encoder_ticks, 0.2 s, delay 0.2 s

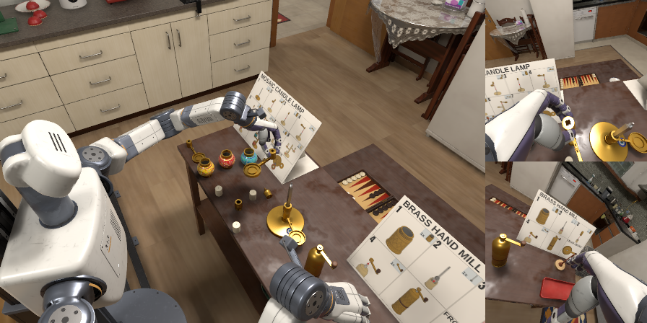R joints 78 48 -43 98 61 -99 34, 600 -291 311, 0 0 -100, 100 0 0, 96, tips 15 -12 123, 21 106 124, 4 106 125, -13 107 122, -28 104 102. L joints 66 50 -41 100 57 -88 75, 631 264 251, 13 -44 -89, -86 -49 12, 18, tips 15 -30 124, 24 -62 125, 6 -64 125, -10 -43 56, -22 -42 50. Torso joints 584. Base. Camera 360 -503 1044, 15 68 -72, 98 -21 0
2933,2599,1558,3166,2737,917,2438,96,15,-12,123,21,106,124,4,106,125,-13,107,122,-28,104,102,2799,2611,1582,3189,2696,1042,2901,18,15,-30,124,24,-62,125,6,-64,125,-10,-43,56,-22,-42,50,584,0,0,2048

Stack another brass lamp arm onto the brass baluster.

2933,2600,1559,3167,2738,917,2438,96,15,-12,123,21,106,124,4,106,125,-13,107,122,-28,104,102,2873,2468,1556,3079,2750,1052,2741,3,19,-54,116,22,-51,121,6,-52,120,-10,-43,55,-21,-42,50,584,0,0,2048
